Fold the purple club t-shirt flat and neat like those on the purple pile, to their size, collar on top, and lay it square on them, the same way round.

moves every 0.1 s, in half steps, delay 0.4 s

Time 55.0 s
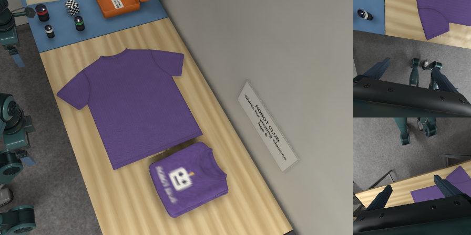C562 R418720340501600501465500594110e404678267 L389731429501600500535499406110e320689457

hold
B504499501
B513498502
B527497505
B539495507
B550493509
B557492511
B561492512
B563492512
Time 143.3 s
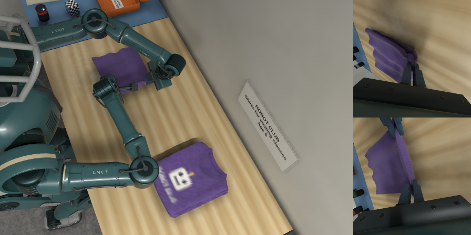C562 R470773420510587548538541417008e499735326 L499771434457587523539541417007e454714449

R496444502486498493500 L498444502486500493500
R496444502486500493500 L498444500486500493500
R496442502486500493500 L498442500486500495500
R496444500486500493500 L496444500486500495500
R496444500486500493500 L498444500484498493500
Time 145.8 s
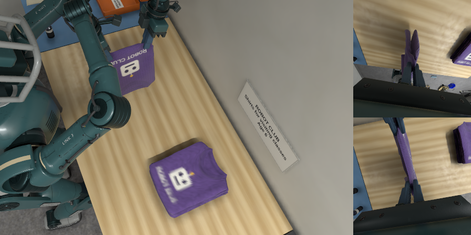C562 R467720419530595505542491410008e477679347 L496718433477595480542491410007e439689462

hold
hold
hold
hold
hold
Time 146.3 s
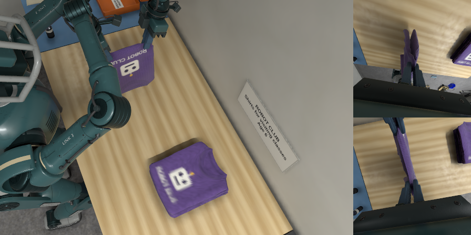C562 R467720419530595505542491410008e477679347 L496718433477595480542491410007e440689462

hold
hold
hold
hold
hold
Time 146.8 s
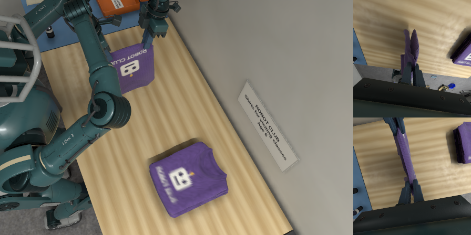C562 R467720419530595505542491410008e477679347 L496718433477595480542491410007e440689462

hold
hold
hold
hold
hold
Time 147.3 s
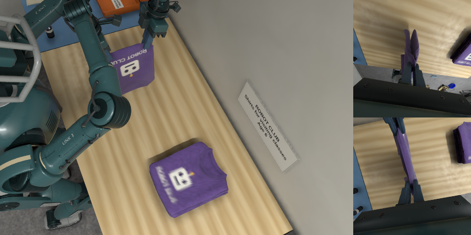C562 R467720419530595505542491410008e477679347 L496718433477595480542491410007e440689462

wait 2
R500498498 L500498500500498498500
R502496498498496500500e491488493 L500496500498496498500
R504490494498492498500e489482489 L502490500498494498500
R507486491498490498500e493484486 L504486502496490498500
R511484487496486498500e499490484 L504482502496486498500
R517482485494482498500 L504480502494480496500
R521478481494476496500 L506478502494476494500
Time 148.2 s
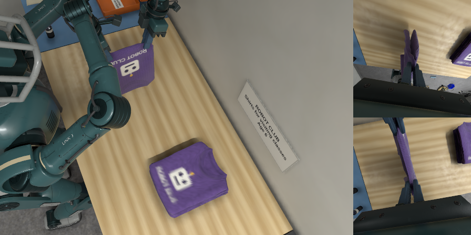C562 R468719419530595504543491410008e476678347 L496718433478595479543490410007e439689462

R525478478494474494500e502488472 L508478503494474494500
R527480478492472495500e496482468 L510480501492472495500
R531480478492470495500e500488468 L510480501492470495500
R535482478491468493500 L510482503491468493500
R538482475493466490500 L512482501491464491500
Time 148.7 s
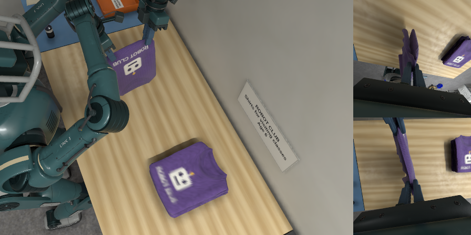C562 R471715415531595505556486418008e477676342 L497713433484595472556485419007e437688464

R540484475493464490500 L510484501493464490500
R541486477493464490500 L510486499493466490500e469486522
R537490482493470492500 L510490499495470490500
R531492486496476494500 L508490499495474492500
R521494491498482494500 L506494500498482494500
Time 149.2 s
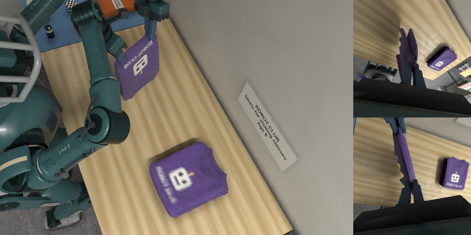C562 R480710409536593508575476439008e478674333 L500708433500593462576476439007e432686469

R514496493498488496500 L504496500498488496500
R506498498
hold
hold
hold
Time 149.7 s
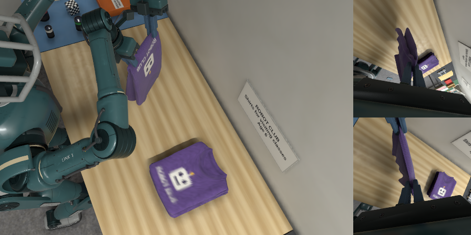C562 R489707405540591514586468461008e482676326 L502705433516591461586468461007e426684473

hold
hold
hold
hold
B500498500
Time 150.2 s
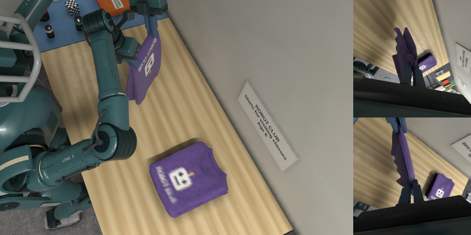C562 R490707404540591514587467463008e482677325 L502705433518590460587467463007e426684474

B499495501
L500500500 B498490501
B497486501
B496483502
B495480503
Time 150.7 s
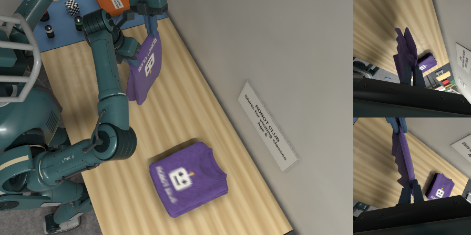C562 R490707404540591514587467463008e482677325 L502705433518590460587467463007e426684474

B495477503
B495474502
B494471503
B493469503
B493466504
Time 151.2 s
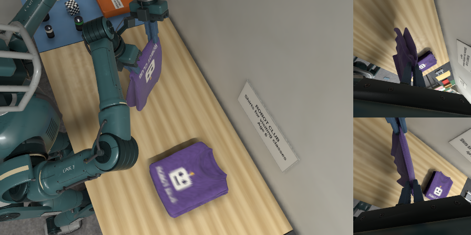C562 R491707397540591514587467464008e483677318 L503705426518590460587467464007e426684466

B493464504
B492463504
B492463504
B492461504
B492461504
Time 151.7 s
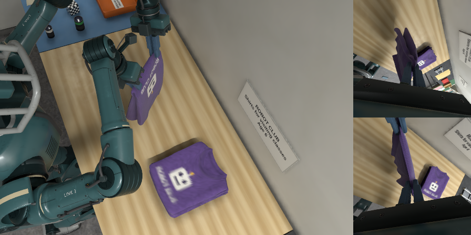C562 R493707382540591515588467465008e486677303 L504705411518590461588467465007e428684451

B492461504
B492462504
B492462504
B492463504
B493465504
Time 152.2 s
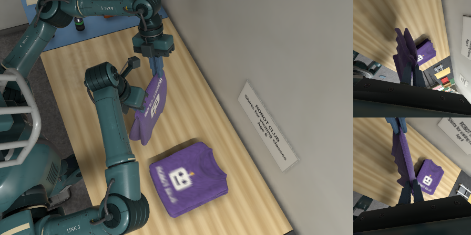C562 R497707363539591516588467466008e491677284 L508705392519590461588467466007e430684430

B493467504
B494469504
B494471503
B495474503
B495478502
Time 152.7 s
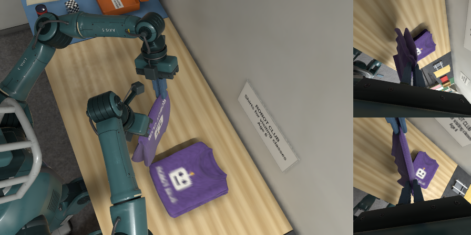C562 R500707344539591516589467467008e496677265 L510705374519590461589467467007e432684411

B496481502
B497485502
B498488502
B498492501
B499495500
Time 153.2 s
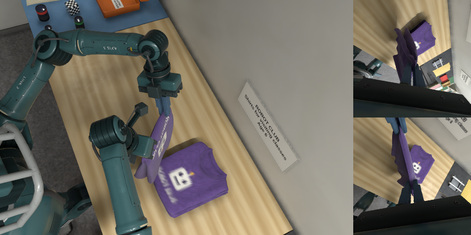C562 R503707330539591517589467468008e499677251 L513705360520590462589467468007e434684396

hold
hold
hold
hold
hold
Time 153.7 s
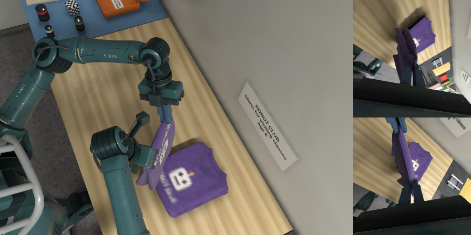C562 R504707325539591517589467469008e501677246 L514705355520590462589467469007e435684391

hold
hold
hold
R504500500500498500500 L502500500500498500500
R508500499500496498500 L504500500500496498500
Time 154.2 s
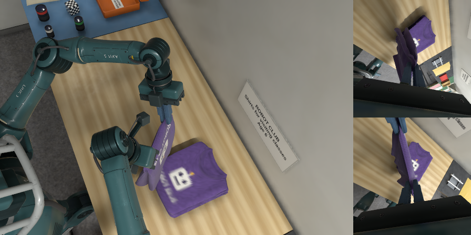C562 R504707325539591517589467469008e501677246 L514705355520590462589467469007e435684391

R516500497500492498500 L508500501500492498500
R522500497498490496500 L512498501498488496500
R532498498498486496500 L518498501498486494500
R540498497500482494500 L522498503498482494500
R550498497499480492500 L528498504499480492500
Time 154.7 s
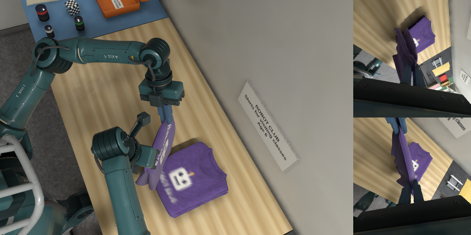C562 R505707325539590517589467470008e501677246 L514705355521590462589467470007e435684391

R558498498499478490500 L534498504499476490500
R566498502499474490500 L538498503499474488500
R574498505499472488500 L544498505499472488500
R581498507499472488500 L551496507499472486500
R583498509501472488500 L553496509499472486500
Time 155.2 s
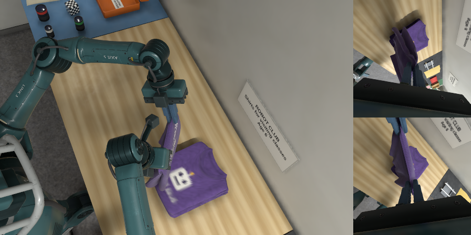C562 R514706324541589522591462483008e504680242 L520705355531588464591462483007e435684391

R581498511501474486500 L553498509501474486500
R579498513503476486500 L553498509503476488500
R575498515503478488500 L551500511501478488500e517492477
R573498515503478490500 L551500511501478488500
R565500516503482490500 L549500511503482490500
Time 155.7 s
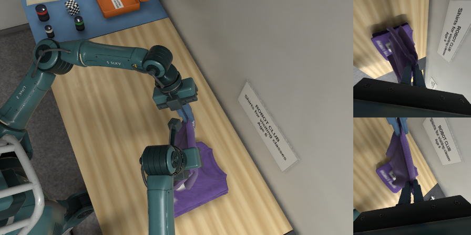C562 R534706326543584532588453506008e509686238 L532704357548584473587452506007e437683388

R563500516503484490500 L547502511503484492500
R559502516503486492500 L545504511501486492500
R555502516503488492500 L543504511503486492500
R549504515503490492500 L539504509503488492500
R543506513503490492500 L535506510501490492500
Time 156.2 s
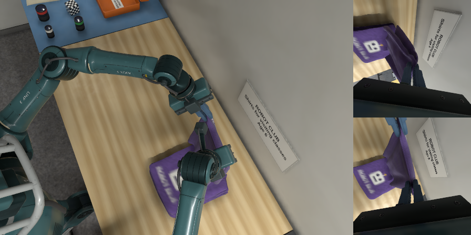C562 R554706329545579542580444522008e512692240 L546704359560578486579443522007e442682382

R539508511504492494500 L533508510502492494500
R535510512502494496500 L529510508502494496500
R531512510502496496500 L524510506502496496500
R525514510502496496500 L520514507502496496500
R521516509 L518518507502496496500
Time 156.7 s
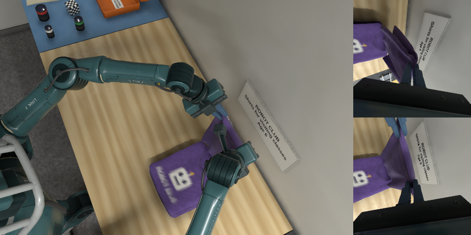C562 R569707333545575549572437529008e513696245 L557705362567574495572437529007e448684376

R516516507502498498500 L514518505502498496500
R512520503 L510520503
R508522501502500498500 L508522503500498498500
R506524502 L506524502500498498500
R504526500500500498500 L502524500
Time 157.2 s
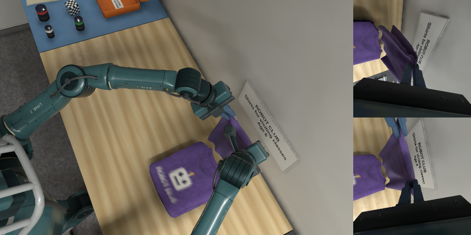C562 R577711336545573552569435531008e513699249 L563709364569572499569434531007e453688373

R502524500 L500524500
R500522500 L500524502
R498520500 L500520500
R500518500 L498518500
R500514500 L498514498
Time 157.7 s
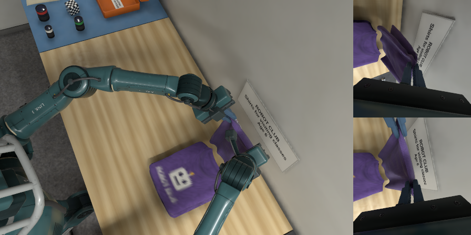C562 R579717336546572553568434531008e515703248 L565715365571571500567433531007e453690374

R500510500 L500510500
R498506498 L500506500
R498504500 L500504500
R500502500
hold
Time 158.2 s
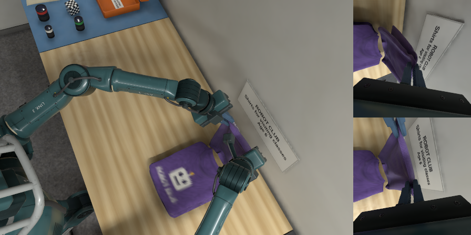C562 R579722336546571553568433531008e516705246 L565720365571571500567433532007e453691376

hold
hold
hold
hold
hold
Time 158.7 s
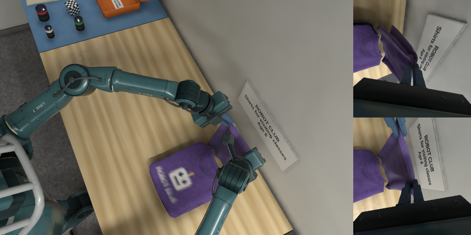C562 R579723336546571553568433531008e516706246 L565721365571571500567433531007e453691376

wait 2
R498500500
L498500500
R498502498 L496502498
R496504496 L496504498
R492506497 L494504496
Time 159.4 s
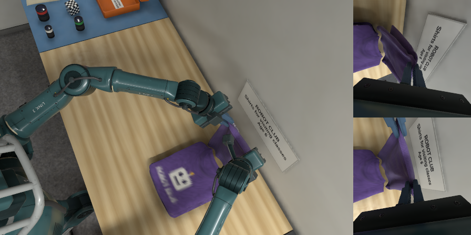C562 R579723336546571553568433531008e516706246 L565721365571571500567433531007e453691376

R490506495 L490506495
R487508493e501496480 L486506495
R483508491 L484508493500500498500
R479508489 L477510489
R475510490500500498500 L473510488e477478510
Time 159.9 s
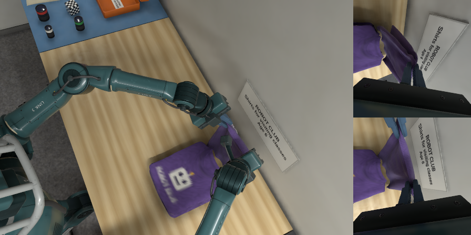C562 R577724336546571553568433531008e516706244 L564722364571571500567433531007e452691377

R473512488502500498500 L473512488502500498500
R471514486502500498500 L471512486
R471516484 L469516484
R469518486500500498500 L469516486500500498500
R469520486502500496500 L469518486502500496500
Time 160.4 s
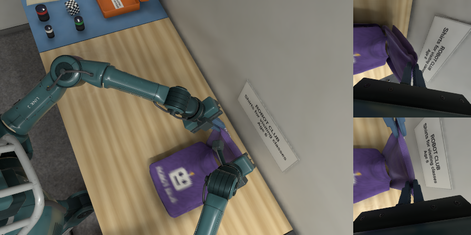C562 R572727333547571553567433531008e517706238 L558725362571570500566432531007e447687380

R469520486 L469520484
R469522484500500498500 L467522484500500498500e481490509
R469524484500500498500 L467524486500500498500e483500517
R469526486502500496500 L469526486502500496500e485506521
R469528484502500496500 L469526484e489510521
